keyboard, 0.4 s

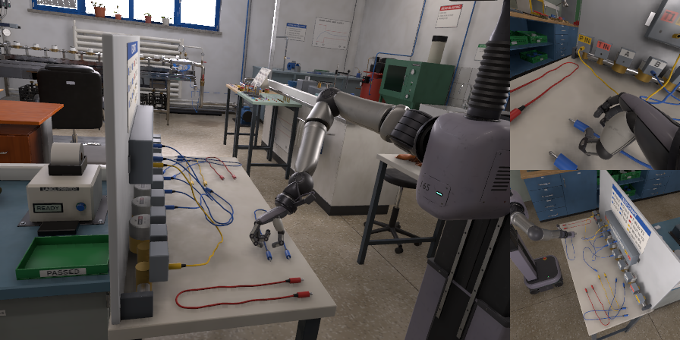R 83 483 799, 8 85 -52, -99 0 -14, 12, tips 14 22 91, 14 57 92, 5 37 62, -8 34 55. Base. Camera 1352, 3 32 95, 99 -10 0

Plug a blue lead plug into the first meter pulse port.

> d1 f15 s4 x8 thumb 1 5 0 index 1 -6 0
